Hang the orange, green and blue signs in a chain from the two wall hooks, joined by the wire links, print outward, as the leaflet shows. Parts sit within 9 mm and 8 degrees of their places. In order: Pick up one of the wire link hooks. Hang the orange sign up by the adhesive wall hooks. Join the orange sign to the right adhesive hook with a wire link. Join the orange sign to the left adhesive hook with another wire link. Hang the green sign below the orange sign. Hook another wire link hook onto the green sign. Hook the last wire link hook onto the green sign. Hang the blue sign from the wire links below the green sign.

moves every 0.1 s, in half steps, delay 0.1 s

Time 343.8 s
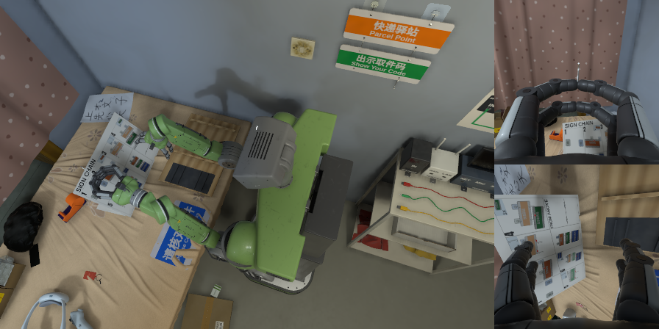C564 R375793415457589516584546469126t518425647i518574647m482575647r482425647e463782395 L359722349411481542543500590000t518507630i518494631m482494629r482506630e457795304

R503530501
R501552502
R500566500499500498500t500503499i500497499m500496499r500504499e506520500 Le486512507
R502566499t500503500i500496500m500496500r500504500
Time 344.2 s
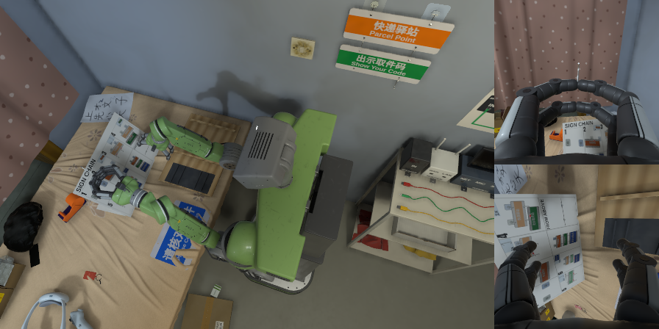C564 R375803415458589516584545469120t518432647i518568647m482568647r482432647e466787394 L359722349411481542543500590000t518507630i518494631m482494629r482506630e456796304

R502550499t500503500i500496500m500496500r500505500
R502530499t500503500i500495500m500495500r500505500
Rt500503500r500505500
Rt500503500i500496500m500495500r500505500
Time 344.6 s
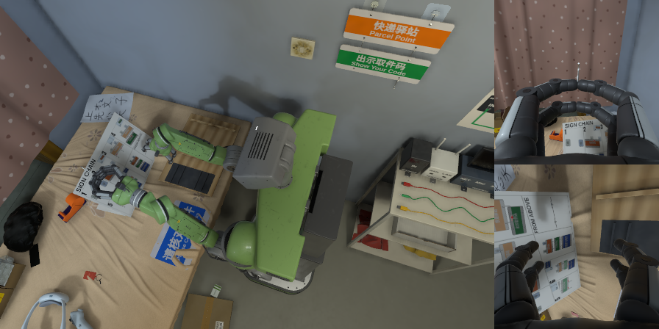C564 R374811415458589516584545469110t518436647i518562647m482562647r482438647e468791394 L359722349411481542543500590000t518507630i518494631m482494629r482506630e456796304

Rt500503500i500496500m500495500r500505500
Rt500503500i500496500m500495500r500505500
Rt500503500i500496500m500495500r500505500
Rt500503500i500496500m500495500r500505500
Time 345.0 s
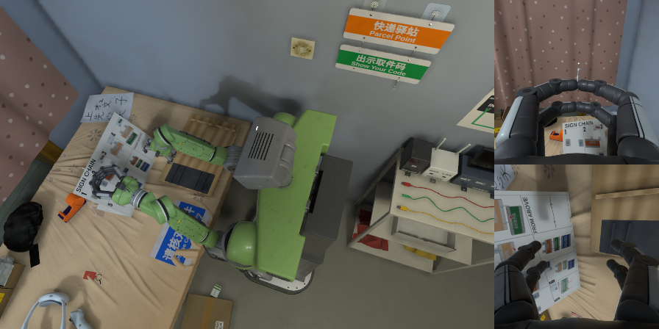C564 R374811415458589516584545469103t518440647i518559647m482557647r482443647e468791394 L359722349411481542543500590000t518507630i518494631m482494629r482506630e456796304

Rt500504500i500496500m500495500r500505500
Rt500504500i500496500m500495500r500505500
Rt500504500i500496500m500495500r500505500 B497505500
Rt500504500i500495500m500495500r500505500 B492514500
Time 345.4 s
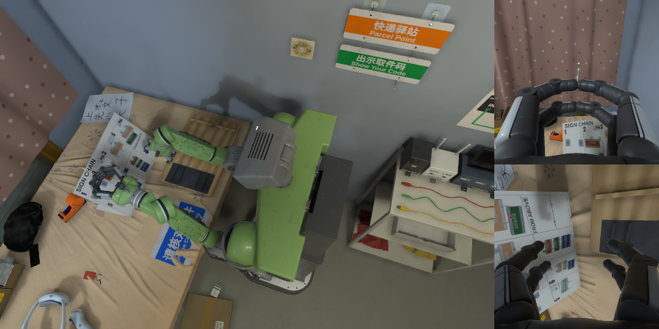C564 R374811415458589516584545469094t518444647i518554647m482551647r482449647e468791393 L359722349411481542543500590000t518507630i518494631m482494629r482506630e456796304

Rt500504500i500495500m500495500r500505500 B485524500
R505494490t500504500i500495500m500495500r500505500 B479534500
Rt500504500i500495500m500495500r500505500 B474543500
Rt500504500i500495500m500495500r500505500 B470550499
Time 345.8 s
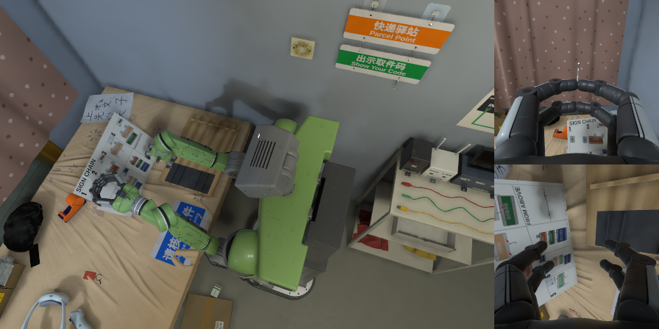C564 R377811403458589515584545469083t518449647i518549647m482545647r482455647e471792378 L362722337411481542543500590000t518507630i518494631m482494629r482506630e459796288

Rt500504500i500495500m500495500r500505500 B468555499
Rt500504500i500495500m500495500r500505500 B466557499
Rt500504500i500495500m500495500r500505500 B466557500
Rt500504500i500495500m500495500r500505500 B466556500
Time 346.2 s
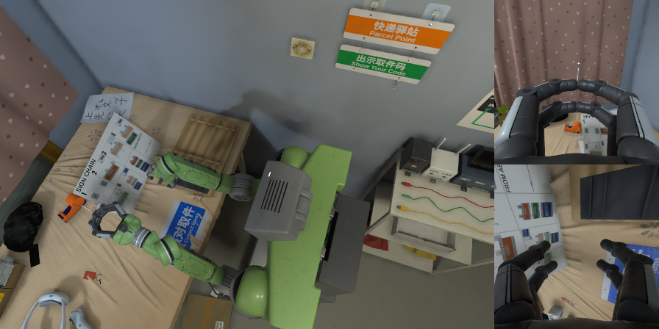C564 R383811376458589516584545469073t518454647i518543647m482540647r482461647e477792351 L367722310411481542543500590000t518507630i518494631m482494629r482506630e465796262

Rt500505500i500495500m500495500r500505500 B469552500
Rt500505500i500495500m500495500r500505500 B472546499
Rt500505500i500495500m500495500r500505500 B477538500
Rt500505500i500495500m500495500r500505500 B483529500
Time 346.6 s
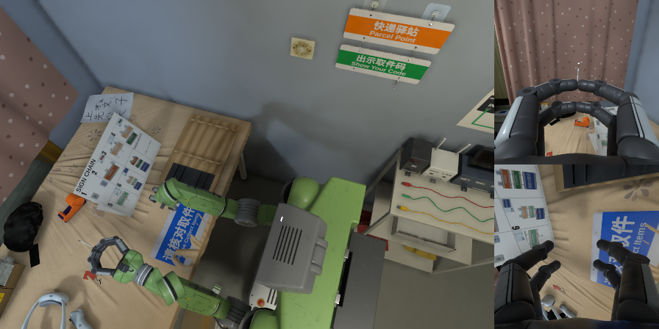C564 R388810352458589516584545469061t518460647i518537647m482534647r482466647e482792329 L373722285412481543543500590000t518507630i518494631m482494629r482506630e469796239

Rt500505500i500495500m500495500r500505500 B489519500
Rt500505500i500495500m500495500r500505500 B495509500
Rt500505500i500495500m500495500r500505500
Rt500505500i500495500m500495500r500505500
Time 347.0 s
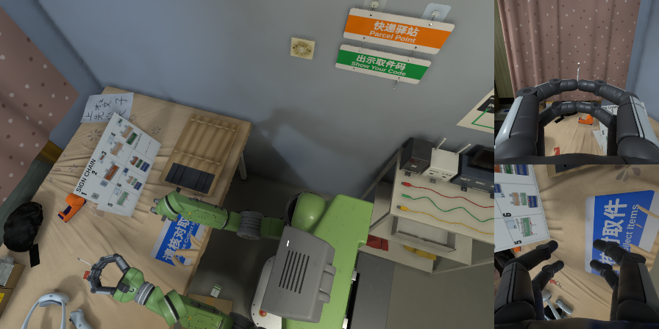C564 R390811344458589516584545469049t518466647i518532647m482529647r482472647e483792323 L374722278411481543543500590000t518507630i518494631m482494629r482506630e470796234

Rt500505500i500495500m500495500r500505500
Rt500505500i500495500m500495500r500505500
Rt500506500i500495500m500495500r500505500
Rt500505500i500495500m500495500r500505500
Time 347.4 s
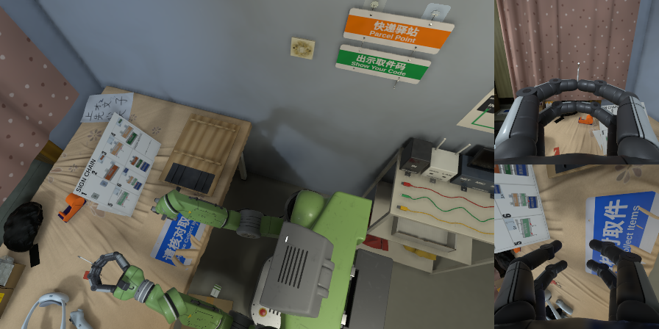C564 R390811345458589516584545469037t518472647i518526647m482523647r482478647e483792323 L374722279411481543543500590000t518507630i518494631m482494629r482506630e470796234

Rt500505500i500495500m500495500r500505500
Rt500505500i500495500m500495500r500505500
Rt500505500i500495500m500495500r500505500
Rt500505500i500495500m500495500r500505500
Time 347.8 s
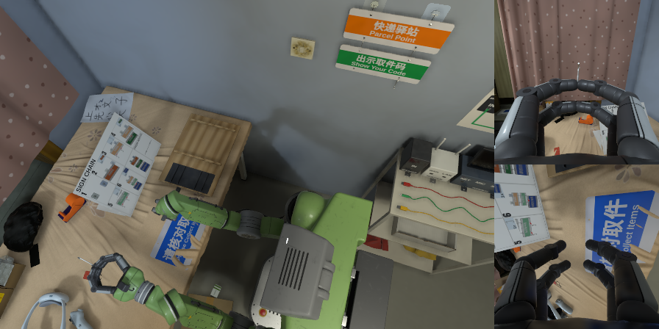C564 R390811345458589516584545469025t518479647i518520647m482517647r482483647e483792323 L374722278411481543543500590000t518507630i518494631m482494629r482506630e470796234

Rt500505500i500495500m500495500r500505500
Rt500505500i500495500m500495500r500505500
Rt500505500i500495500m500495500r500505500
Rt500505500i500494500m500495500r500505500
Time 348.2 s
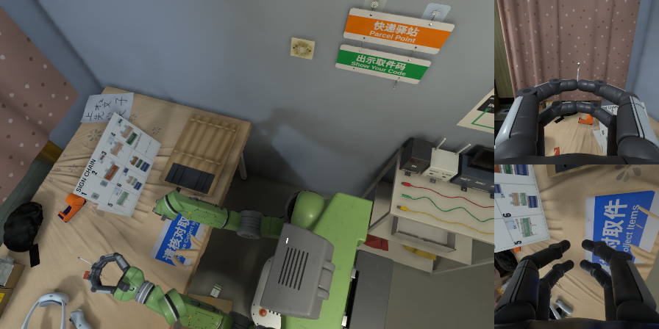C564 R390811344458589516584545469013t518485647i518514647m482511647r482489647e483792323 L374722278411481543543500590000t518507630i518494631m482494629r482506630e470796234

Rt500505500i500494500m500495500r500505500
Rt500505500i500494500m500495500r500505500
Rt500505500i500494500
R495510498t500505500
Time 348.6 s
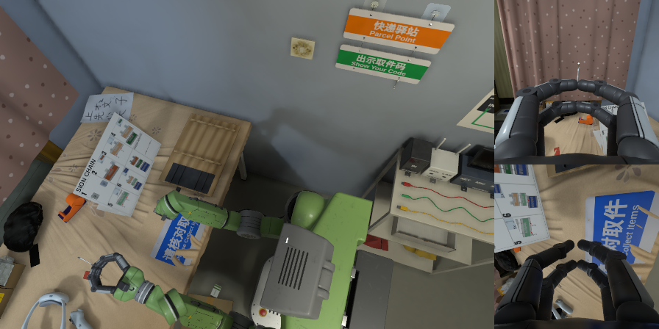C564 R390811345458589516584545469000t518491647i518508647m482507647r482493647e483792323 L374722278411481543543500590000t518507630i518494631m482494629r482506630e470796234

R486528496t500504499i500495498m500493497r500507497
R475548494t500506497i500490495m500489495r500511495
R467562490t500504498i500493497m500493497r500507497
R463568490m500492497r500507497
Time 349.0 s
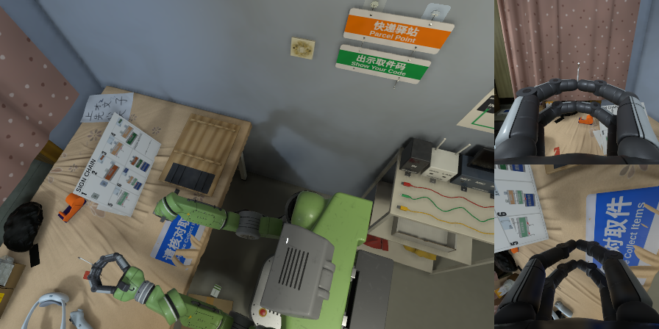C564 R386818344459590516584544469000t518494647i518506647m482506647r482494647e480794323 L374722278411481542543500590000t518507630i518494631m482494629r482506630e470796234

R460572489
R460572489
R460572489501498504500m500493497
R463570492r500506497
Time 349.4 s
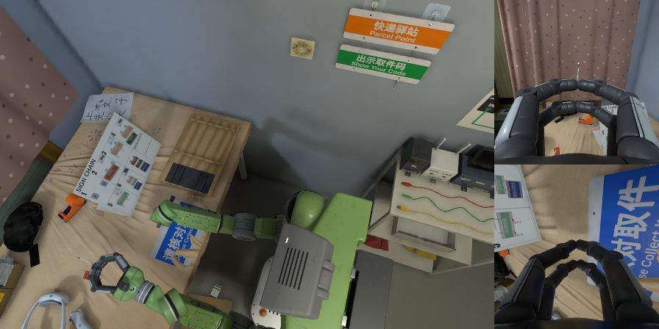C564 R377834342459590516584544469000t518493647i518506647m482506647r482494647e476798322 L374722278411481542543500590000t518507630i518494631m482494629r482506630e470796234

R467564490t500503498i500494497m500494497
R474552492499500503500
R485536495i500495497
R495526498i500495498r500506497
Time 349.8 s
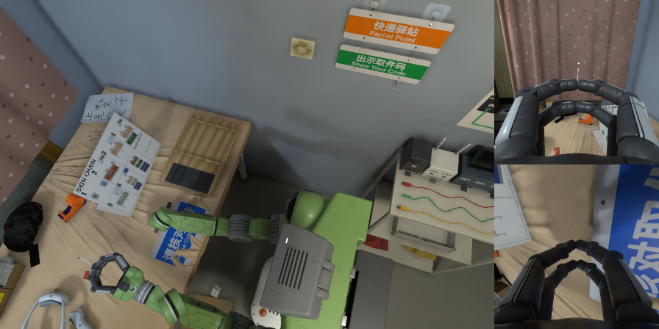C564 R370846340458589516584545469000t518493646i518505647m482506647r482494647e473799321 L374722278411481542543500590000t518507630i518494631m482494629r482506630e470796234

R499520498
R500520500i500495498
R502518499
R515514495m500495498r500505498
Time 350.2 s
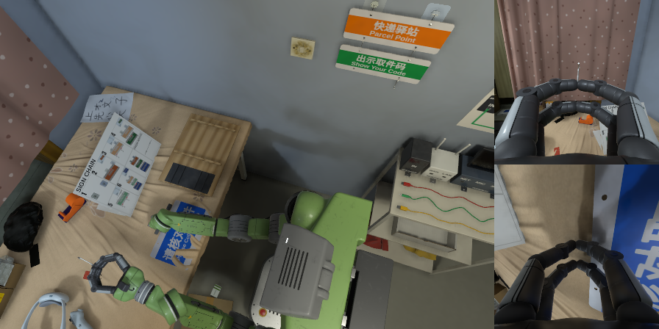C564 R369851340458589516584545469000t518493646i518506647m482506647r482494647e473800321 L374722278411481543543500590000t518507630i518494631m482494629r482506630e470796234

R532506489
R545502484t500503498i500496498m500496497r500505497
R554504483
R555504483t500503498m500497498
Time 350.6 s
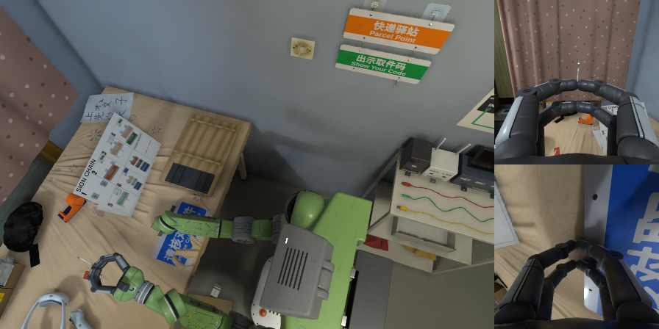C564 R375852337457589516583546470000t518492646i518505646m482505646r482493647e480805320 L374722278411481543543500590000t518507630i518494631m482494629r482506630e470796234

R555504481499498498500r500505498
R549506483t500503499
R540504486i500498499m500497499
R525492491t500503499
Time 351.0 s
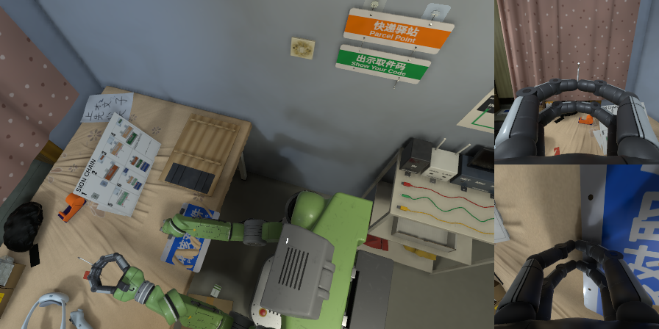C564 R386852334457589515584546470000t518492646i518504646m482505645r482493646e489810318 L374722278411481543543500590000t518507630i518494631m482494629r482506630e470796234

R511474496m500498499r500505498
R517464494501500504500t500500499i500501499m500501499r500501498
R540470486503500509500t500491500i500510500m500510500r500491500
R568484476505500515500t500484501i500517501m500518501r500482501
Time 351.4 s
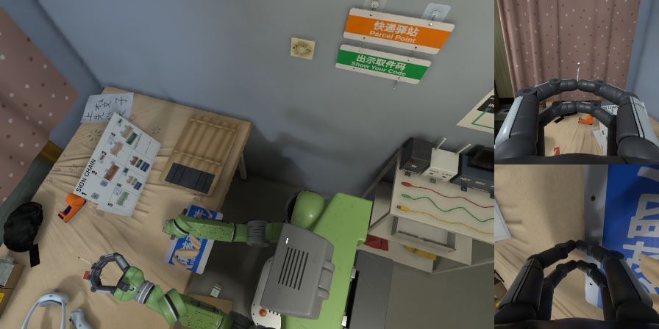C564 R390847333455588516583547471000t518492646i518506646m482507646r482493646e495811317 L374722279411481543543500590000t518507630i518494631m482494629r482506630e470796234

R591496468509500520500t500485501i500517501m500518501r500482501
R600502465510500522500m500511500r500489500
R602504464508500523500t500498500i500505500m500504500r500496500
R602504464508500523500i500501500
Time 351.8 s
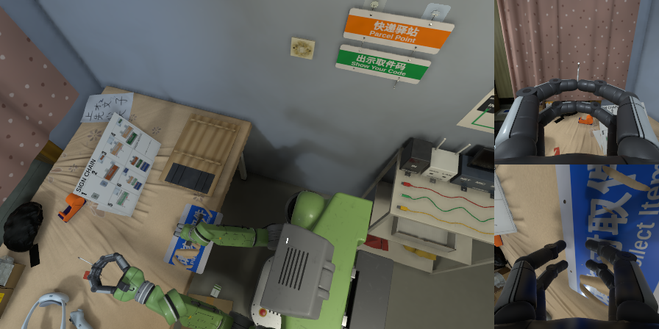C564 R408846326443580520575561474031t518476647i518523647m482524646r482476646e521818315 L374722278412481543543500590000t518507630i518494631m482494629r482506630e470796234

R602506464508500523500m500499500r500501500
R602506464509500525500
R602506464509500525500m500499500
R587510470510500528500t500501500
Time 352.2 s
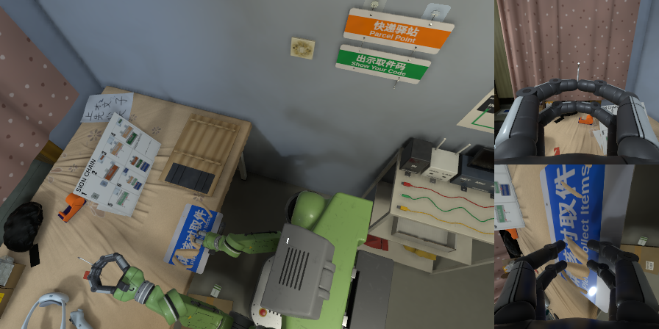C564 R429847319431567525564574478031t518476647i518524647m482524646r482476647e549819320 L374722278411481543543500590000t518507630i518494631m482494629r482506630e470796234

R564514478511500532500r500501500
R540518486512500534500i500499500m500499500
R521520493513500536500r500501500
R513522493513500536500
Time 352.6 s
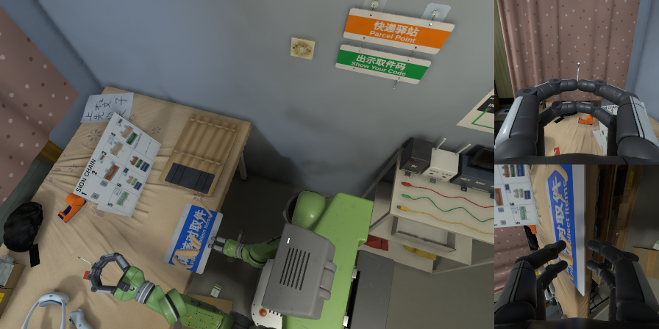C564 R440849315418548530545588484030t518477647i518523647m482523646r482477646e561818332 L374722279411481543543500590000t518507630i518494631m482494629r482506630e470796234

R511520494513498536500
R511520494513498536500
R509522495513500536500
R509520495511500532500
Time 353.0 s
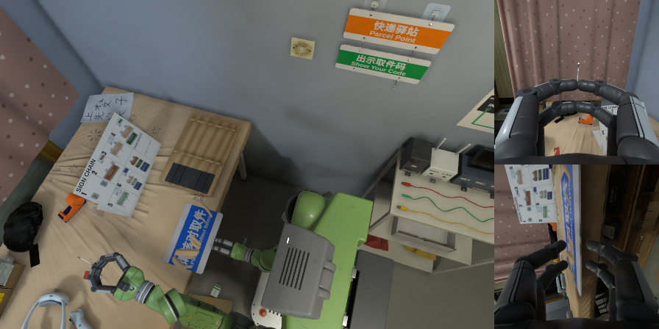C564 R442853314408523533521597493029t518477647i518523647m482523646r482477646e560820337 L374722279411481543543500590000t518507630i518494631m482494629r482506630e470796234

R508516497510500528500
R506512498508500523500
R506508498506500517500
R504504499503500509500
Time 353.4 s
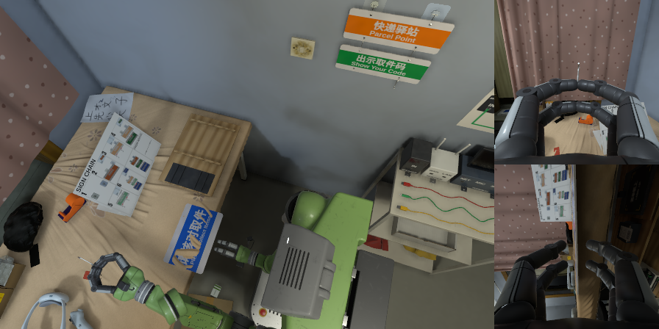C564 R443856314406502533502600500029t518477647i518523647m482523646r482477646e557823337 L374722279411481543543500590000t518507630i518494631m482494629r482506630e470796234

hold
hold
R486498509500498500500t500502500i500499500r500501500
R468498518t500505500i500495500m500496500r500505500
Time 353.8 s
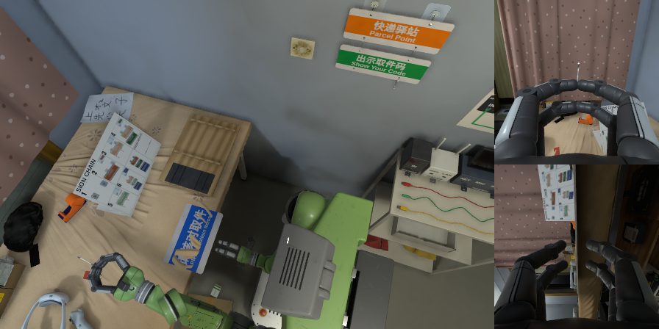C564 R443856314406500533500600500029t518477647i518523647m482523646r482477646e557823336 L374722279411481543543500590000t518507630i518494631m482494629r482506630e470796234

R463500521500498500500t500505500
R462500520t500505500i500495500m500495500r500505500
R465500514500498500500t500501500i500499500m500499500r500501500
R466498512t500505498i500493498m500493498r500507498
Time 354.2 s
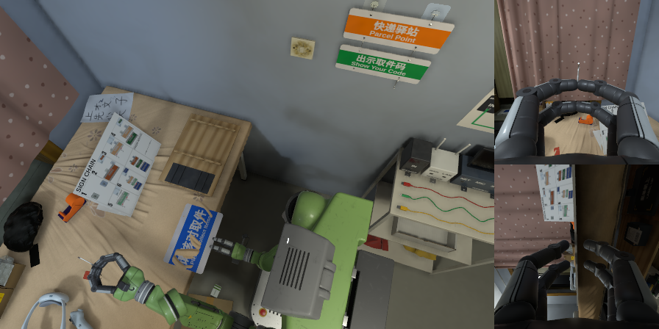C564 R435856318405500532500600500018t518483647i518518647m482518646r482482646e557825328 L374722278411481543543500590000t518507630i518494631m482494629r482506630e470796234

R472498510t500501500i500498500m500498500r500502500
R475498509t500503499i500496499m500497499r500504499
R487498505t500498501i500502501m500501501r500498501
R496498501
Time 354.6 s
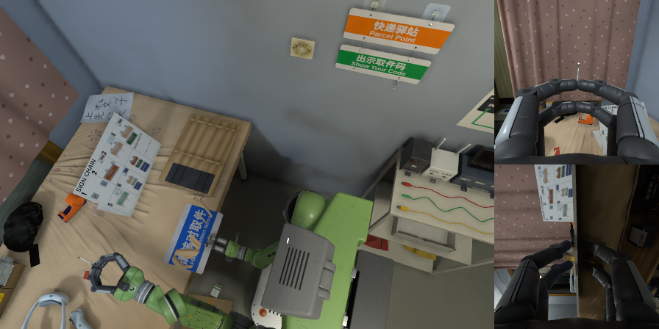C564 R429856320405500532500600500012t518486646i518514646m482515646r482486646e555826324 L374722279411481543543500590000t518507630i518494631m482494629r482506630e470796234

hold
Rt500502500i500498500m500498500r500502500
Rt500505500i500495500m500496500r500504500
Rt500505500m500496500r500505500
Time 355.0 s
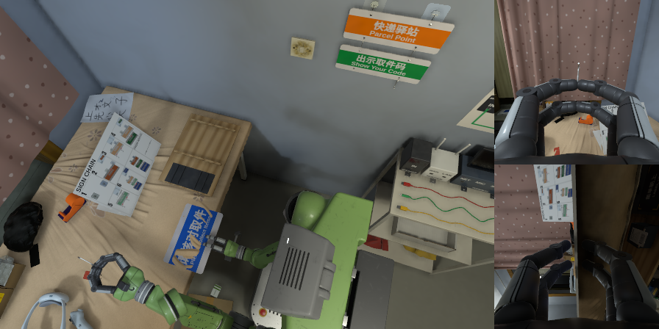C564 R428856320405500532500600500011t518486647i518514646m482515646r482486646e555826324 L374722279411481543543500590000t518507630i518494631m482494629r482506630e470796234

Rt500505500i500495500m500496500r500504500
Rt500505500i500495500m500495500r500505500
Rt500505500i500495500r500505500
Rt500505500i500495500m500495500r500505500
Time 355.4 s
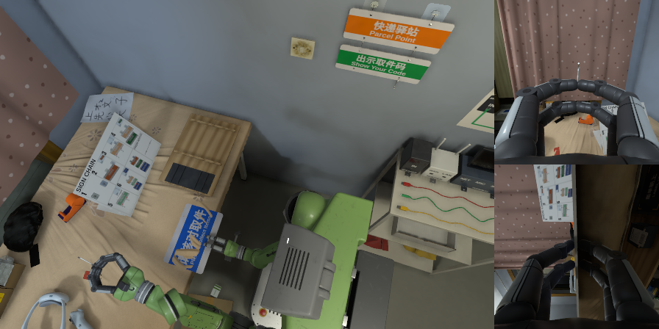C564 R428856320405500532500600500000t518492647i518509647m482509647r482491647e555826324 L374722279411481543543500590000t518507630i518494631m482494629r482506630e470796234

Rt500499500i500499500m500495500r500505500
Rt500502499i500497499m500499499r500502499
Rt500513494i500483491m500485492r500516492
Rt500523487i500470481m500472482r500529481
Rt500528482i500462473m500464475r500537473
R502500499
Rt500526483r500535475
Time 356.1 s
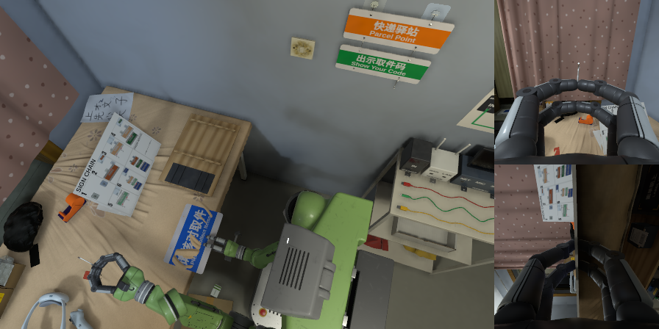C564 R428856320405500532500600500000t518494646i518507646m482507645r482494646e555826324 L374722278411481543543500590000t518507630i518494631m482494629r482506630e470796234

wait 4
R502482499
R502464499498498501500
R502452499500498506500
R502450499504500511500
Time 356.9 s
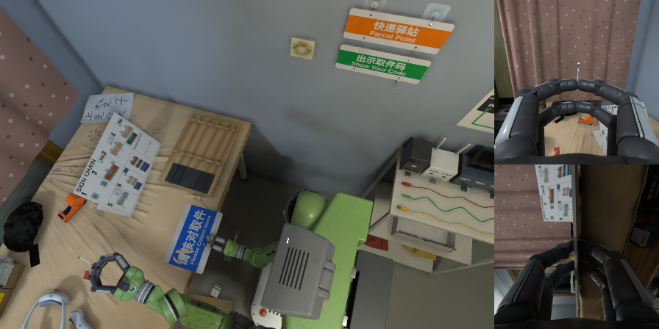C564 R428851320405500531500600499000t518494646i518507646m482507645r482494646e557825324 L374722279411481543543500590000t518507630i518494631m482494629r482506630e470796234

R502450499507500519500 Lt500495496i500506497m500507497r500493497
R501452497509500525500
R502462499507500521500
R499472498504500518500
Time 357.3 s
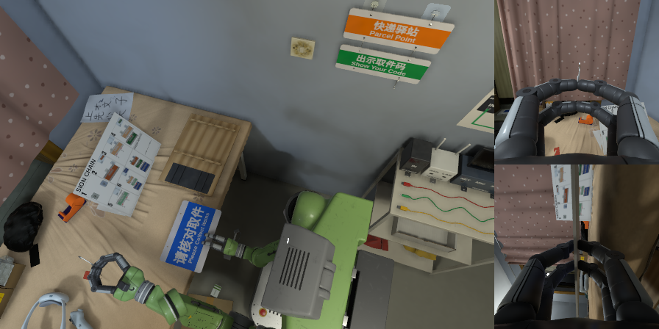C564 R429841320406486531487599504000t518494646i518507646m482507645r482494646e557826324 L374722279411481543543500590000t518507630i518494631m482494630r482506630e470796234

R500486500
R502494499501500504500
hold
hold
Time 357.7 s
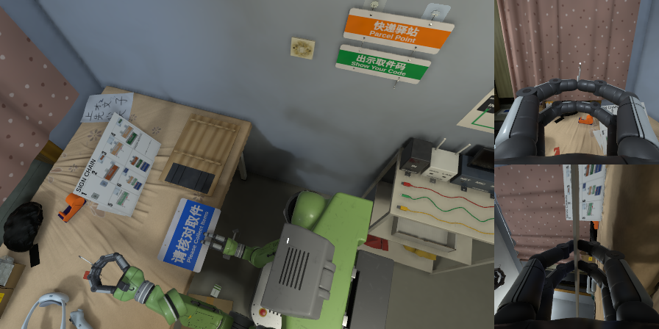C564 R428838320407481530481598506000t518494646i518507646m482507645r482494646e556826324 L374722279411481543543500590000t518507630i518494631m482494630r482506630e470796234

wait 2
R501500497
hold
R501498497
hold
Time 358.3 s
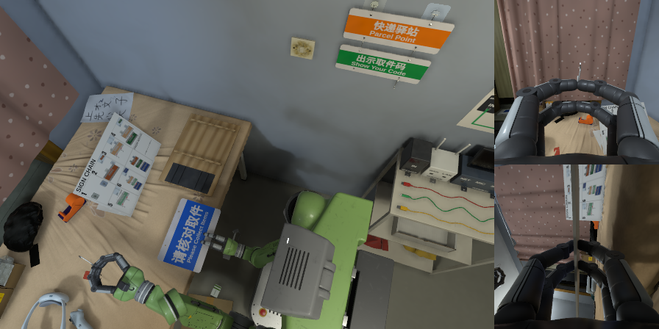C564 R428839320407481530481598506000t518494646i518507646m482507645r482494646e556826324 L374722279411481543543500590000t518507630i518494631m482494630r482506630e470796234

hold
hold
R505480507503502508500
R508460516507504514500
R513436525512508521500
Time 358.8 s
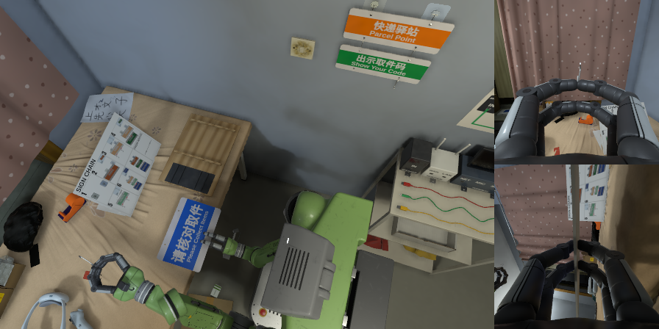C564 R429835322408476531477597508000t518494646i518507646m482507645r482494646e557826323 L374722279411481543543500590000t518507630i518494631m482494630r482506630e470796234

R516418533514512527500
R518410538515514531500
R518406540516514533500
R518404540516514533500
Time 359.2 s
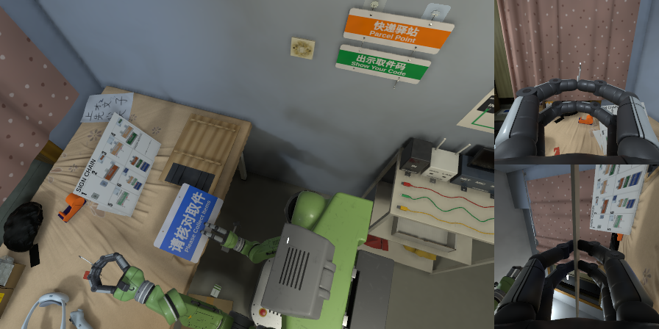C564 R432816330418455535460589521000t518494646i518507646m482506645r482494646e558826320 L374722279411481543543500590000t518507630i518494631m482494630r482506630e470796234

R516402541516514533500
R516400541516512533500
R516404541516512533500
R515410537515512531500
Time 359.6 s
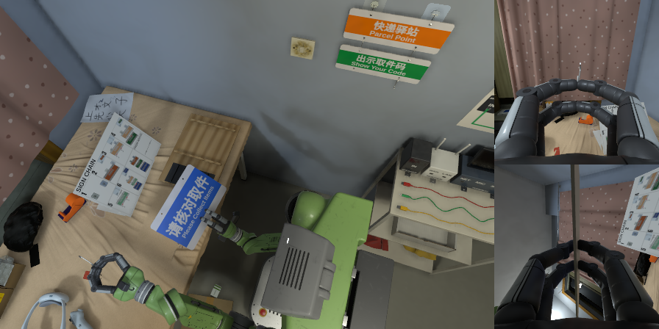C564 R437793339436431535442573536000t518494646i518507646m482506645r482494646e554827314 L374722279411481543543500590000t518507630i518494631m482494630r482506630e470796234

R514422533512512528500
R512442523507508521500
R508460516505506515500
R505478509
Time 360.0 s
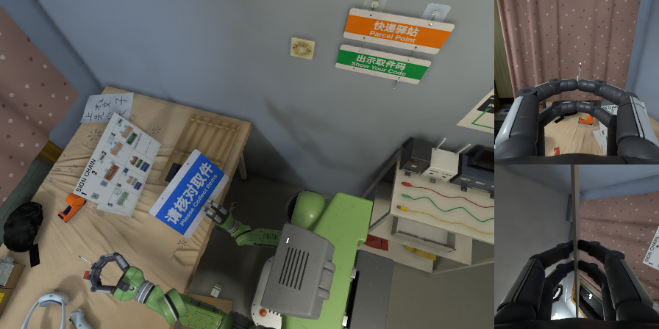C564 R438782344447422534435563543000t518494646i518507646m482506645r482494646e548829313 L374722279411481543543500590000t518507630i518494631m482494630r482506630e470796234

hold
hold
hold
B500500497
B500499491
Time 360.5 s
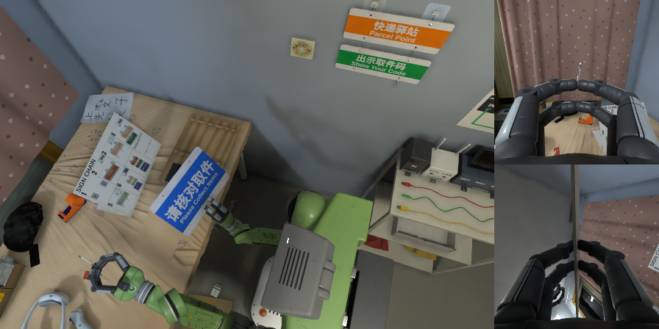C564 R439781344448422535435562543000t518494646i518507646m482506645r482494646e548829313 L374722279412481543543500590000t518507630i518494631m482494630r482506630e470796234

B501498483
B501498476
B502498469
R502498499 B502497463
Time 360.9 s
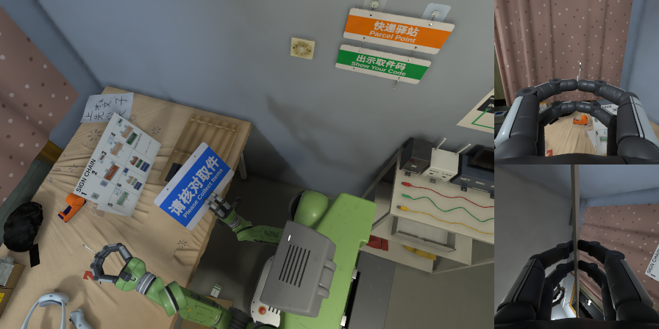C564 R444781351451422538438562548000t518494646i518507646m482506645r482494646e551829312 L375722290415481548549500587000t518507630i518494631m482494630r482506630e468796239

Rm500466477 B502496456
B502495450
B502495444
B502495439
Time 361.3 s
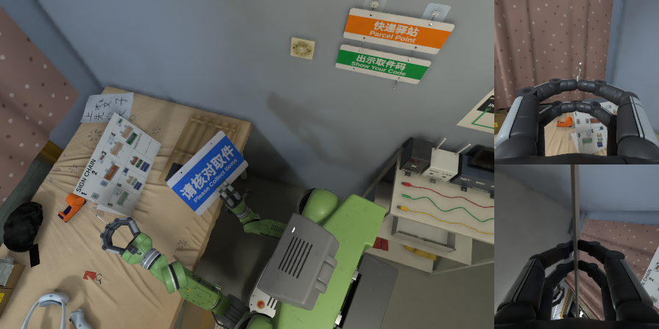C564 R458781365457422544445562556000t518494646i518507646m482506645r482494646e558829311 L381722314422481560561500579000t518507630i518494631m482494630r482506630e466796250

B503494434
B503494430
B503493426
B503493422
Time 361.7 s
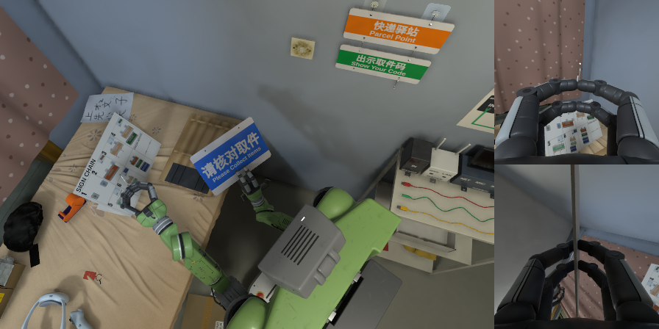C564 R480781381466422552458562566000t518494646i518507646m482506645r482494646e567829308 L394722346436481575576500565000t518507630i518494631m482494630r482506630e464796267

B504493419
B504493417
B503492415
B503492414
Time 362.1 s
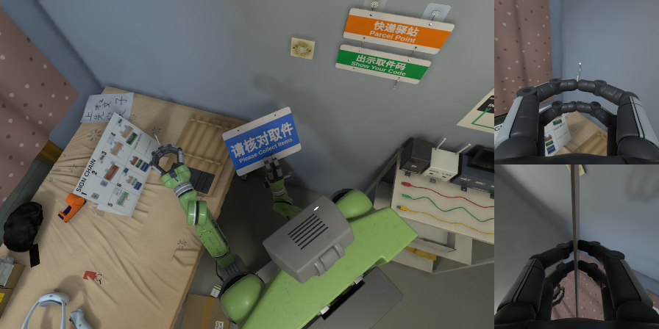C564 R510781393480422559475562574000t518494646i518507646m482506645r482494646e577829302 L418722381456481588589500545000t518507630i518494631m482494630r482506630e467796286

B504492413
B504492413
B503492413
B503493414
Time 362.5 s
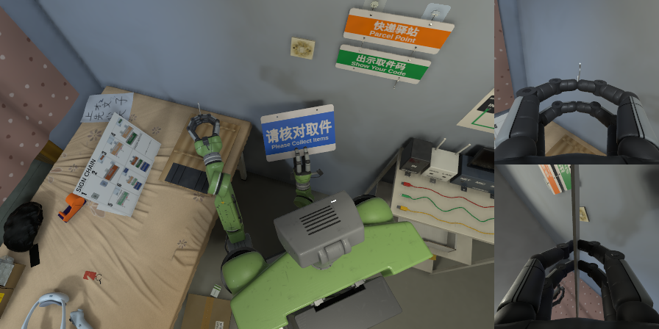C564 R544781398496422562495562578000t518494646i518507646m482506645r482494646e585829293 L453722410480481596598500521000t518507630i518494631m482494630r482506630e476796306

B503493416
B503493418
B503493420
B504493423
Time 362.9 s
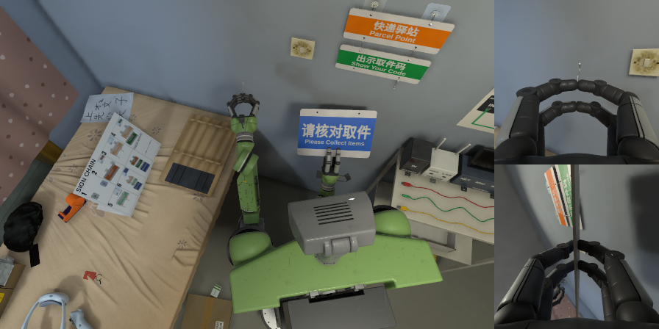C564 R576781394511422561513562577000t518494646i518507646m482506645r482494646e591829282 L490722427503481598600500497000t518507630i518494631m482494630r482506630e488796321

B504493427
B503494432
B502495437
Lt500495497i500507496r500493496 B502495442
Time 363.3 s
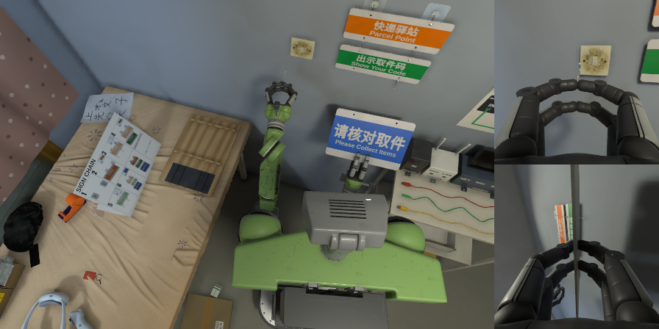C564 R602781386523422558529562573000t518494646i518507646m482506645r482494646e594829273 L525722436523481595597500477000t518507630i518494631m482494630r482506630e500796332

B502495447
B502496454
B502497460
B502497466
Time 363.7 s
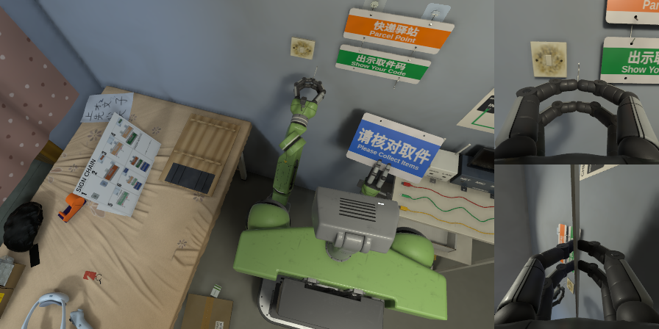C564 R619781377531422554539562568000t518494646i518507646m482506645r482494646e594829266 L549722437536481591593500463000t518507630i518494631m482494630r482506630e510796338

B502497473
B501498480
B500499487
B500500493
